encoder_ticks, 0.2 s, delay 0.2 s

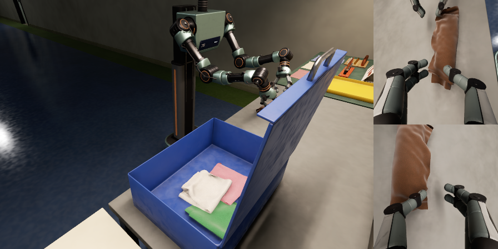R joints 40 -2 66 25 -88 0, 679 -110 873, 28 46 -84, 95 -1 31, 34, tips 0 -26 145, 12 25 147, -12 25 146. L joints 33 -3 81 31 -93 3, 640 83 907, 28 -56 -78, -94 0 -34, 30, tips 0 24 146, 12 -24 147, -12 -22 146. Torso joints 689. Base. Camera 1051 -1263 1458, -56 63 -54, 74 67 0
2504,2021,2802,2336,1052,2052,34,0,-26,145,12,25,147,-12,25,146,2426,2011,2972,2402,988,2079,30,0,24,146,12,-24,147,-12,-22,146,689,0,0,2048

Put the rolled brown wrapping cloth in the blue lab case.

2522,2026,2770,2341,1064,2045,34,0,-26,145,12,25,147,-12,26,146,2426,2011,2972,2402,988,2079,30,0,24,146,12,-23,147,-12,-23,146,689,0,0,2048
